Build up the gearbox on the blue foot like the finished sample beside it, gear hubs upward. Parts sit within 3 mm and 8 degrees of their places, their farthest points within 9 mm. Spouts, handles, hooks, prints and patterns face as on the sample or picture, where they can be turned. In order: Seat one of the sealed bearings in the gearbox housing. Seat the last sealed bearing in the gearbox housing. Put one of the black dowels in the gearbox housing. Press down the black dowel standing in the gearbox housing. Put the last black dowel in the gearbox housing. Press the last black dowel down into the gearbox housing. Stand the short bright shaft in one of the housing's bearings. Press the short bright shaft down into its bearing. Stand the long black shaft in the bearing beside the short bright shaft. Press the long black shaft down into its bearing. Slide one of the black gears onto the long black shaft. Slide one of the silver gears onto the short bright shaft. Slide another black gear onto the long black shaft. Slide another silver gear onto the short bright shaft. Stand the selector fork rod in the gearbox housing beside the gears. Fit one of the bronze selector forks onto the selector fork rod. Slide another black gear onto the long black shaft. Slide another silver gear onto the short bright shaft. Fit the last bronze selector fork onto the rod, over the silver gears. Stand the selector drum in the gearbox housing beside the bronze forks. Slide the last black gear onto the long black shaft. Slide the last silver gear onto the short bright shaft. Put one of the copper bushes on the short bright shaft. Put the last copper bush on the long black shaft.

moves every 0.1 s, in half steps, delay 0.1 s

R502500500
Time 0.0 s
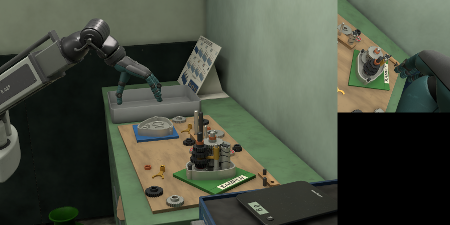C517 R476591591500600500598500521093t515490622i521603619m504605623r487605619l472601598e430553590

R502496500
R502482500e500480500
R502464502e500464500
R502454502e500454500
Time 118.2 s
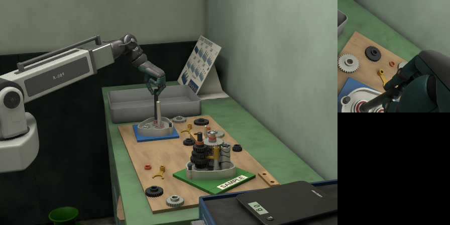C517 R482623724497600500600503500007t515536621i524560622m506557623r492528565l483531557e440576702

hold
hold
R502502496500500496500
R500504494499500492500
hold
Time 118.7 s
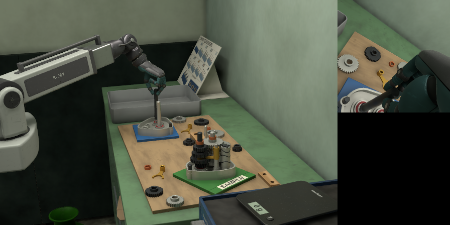C517 R482623724498600500600502500007t515536621i524560622m506557623r492528565l483531557e439576702

hold
hold
R502506500
R502510500
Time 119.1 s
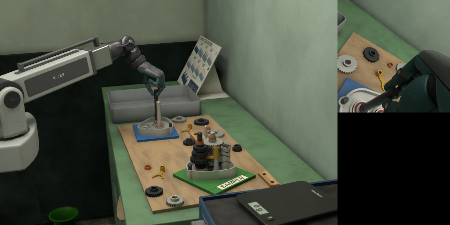C517 R482624723500600500600500500007t515536621i524560622m506557623r492528565l483531557e438577702

R502510500
R502508498t500511496i498492498r500500498
R502504498
hold
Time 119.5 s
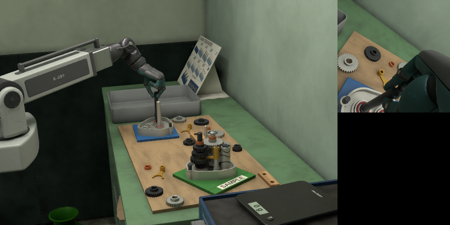C517 R482626724500600500600500500007t515536621i524559622m506557623r492528565l483531557e438579702

hold
R502502498500500498500
hold
R500502498
hold
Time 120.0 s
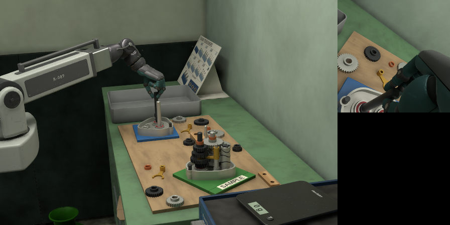C517 R482627724501600500600499500007t515535622i524559622m506557622r492528565l483531557e437580702

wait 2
R504504498t500506498i499497499m500498499r500500499
Rt501500500i500501500m500501500r500500499
Rt500499500r499500500
Ri500501500m500501500r499500500
Rt500499500i500501500m500501500r500500499
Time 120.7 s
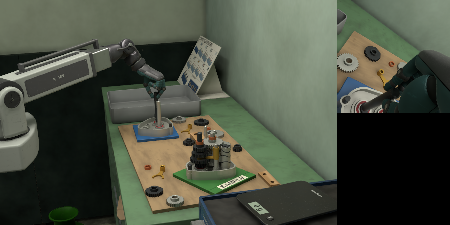C517 R482627723501600499600499500010t515534622i524560622m506558623r492528565l483531557e437580702

Ri500501500m500501500r500500499
Rt500495500i500505501m500506500r501500500l500500501
Rt500492500i500509501m500511500r500501506l500500502
Rt500492500i500509500l500500509
Rt500496500i500506500l500499508
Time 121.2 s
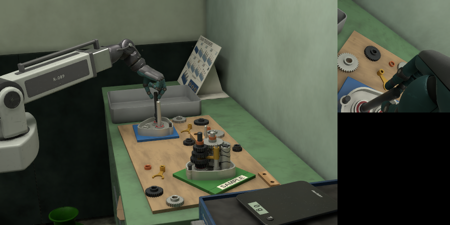C517 R482627724501600499600499500019t515529622i524565623m506563623r492528566l483531557e437580702

Rr499502508l499501509
Ri500500499m501501500
Rl500502505
Rr500501502
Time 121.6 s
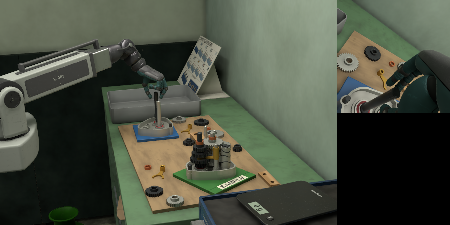C517 R482627724501600499600499500029t515525622i524570623m506570623r492530576l482531567e437580702

R502490498
R502476498l500500502
R502466498
R502466500
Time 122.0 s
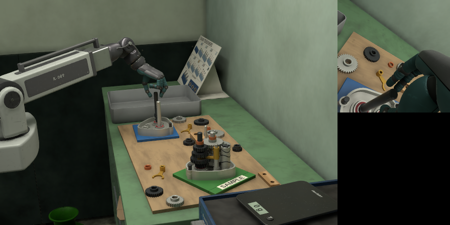C517 R482625723501600499600499500029t515525622i524570623m507570623r492531578l482532570e437578702

R502474500502500500500
R502488498
hold
hold
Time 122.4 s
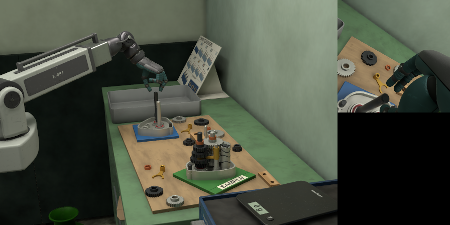C517 R482619724501600500600499500029t515525622i524570623m507570623r492531578l482532570e437574702

R491500517500500504500
R478502534500500506500
R479514536500500506500
R486528525498500506500
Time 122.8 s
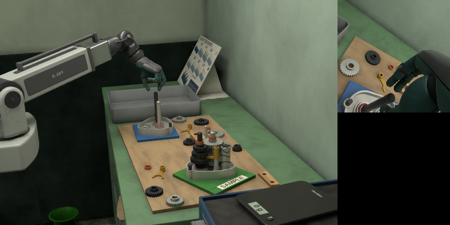C517 R480619727499600500600501500029t515525622i524570623m507570623r492531578l482532570e436574705

R493540513
R498546502
R502538498
R504528498
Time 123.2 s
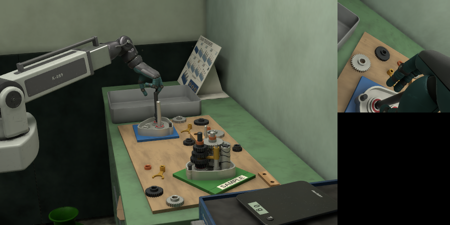C517 R477627731497600499600503500029t515525622i524570623m507570623r492531578l482532570e435579709

R504520498
R502520498
R502526500502500502500
R502530500
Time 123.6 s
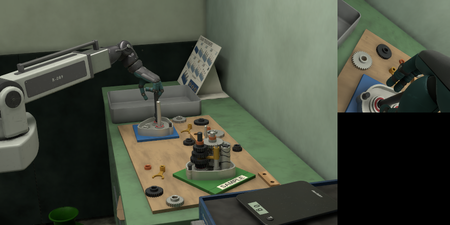C517 R477631731498600499600502500029t515525622i524570623m507570623r492531578l482532570e435583709

R502534498r499500500
R502534498
R500532500
R500532500
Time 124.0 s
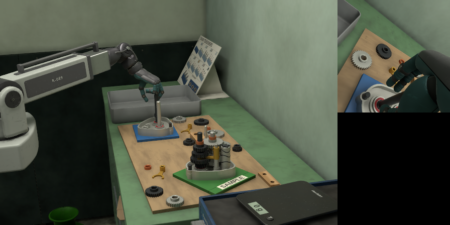C517 R478633731500600498600500500029t515525622i524570623m507570623r491531578l482532570e435585709

hold
hold
R504502500500500500500t500499500i500501500
hold
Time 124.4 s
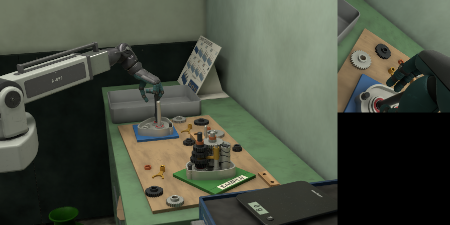C517 R478633731500600497600500500029t515525622i524570623m507570623r491531578l482532570e435585710

R502502500
hold
Rr501500499
R500500498504500504500
